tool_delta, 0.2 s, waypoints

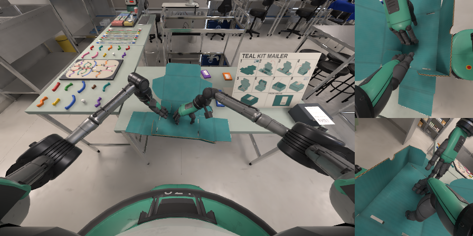R 40 545 362, -1 100 -6, -100 0 4, 60, tips 13 9 124, 21 85 125, 4 82 124, -12 86 121, -27 86 110. L -143 498 352, -42 86 -27, -72 -50 -49, 32, tips 56 -104 74, 27 -143 97, 4 -158 93, -18 -145 97, -40 -122 85. Base. Head 0 50. Camera 1342, 0 81 59, 100 0 0

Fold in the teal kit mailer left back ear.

R502497510500501500501t503500501i500500500m500503501r500500500l499502499 L472536521500488522499t500500500i500500500m500501503r500500499l500501501 B500500500
